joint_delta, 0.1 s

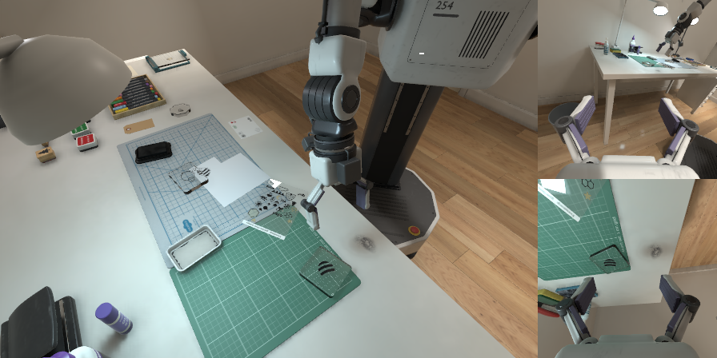R joints 135 7 104 35 -17 -75, 612 -241 103, 30 22 -93, -60 80 0, 96. L joints 100 36 62 71 -91 44, 637 368 89, 34 -94 -7, -93 -34 14, 96. Torso joints 554. Camera 934 -298 532, -66 -15 -73, -21 98 -1

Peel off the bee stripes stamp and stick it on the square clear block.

done
